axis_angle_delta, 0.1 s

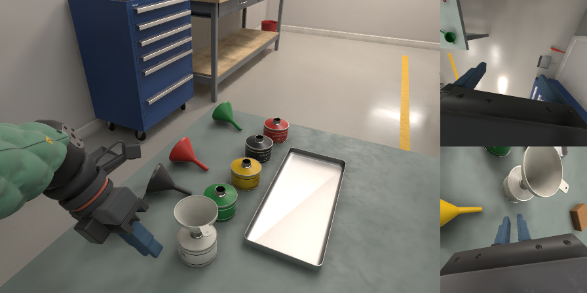R 475 -639 55, 29 -43 -85, 4 -89 46, 15. L 911 -28 460, 0 0 -100, 0 100 0, 110. Camera 270 -907 460, 69 46 -55, 56 -83 1

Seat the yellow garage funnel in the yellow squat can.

right position: -0.2 3.5 0.2; rotation: 0.99 0.03 -0.15 16.7
left position: 0.0 0.0 0.0; rotation: -0.85 -0.24 -0.47 0.1
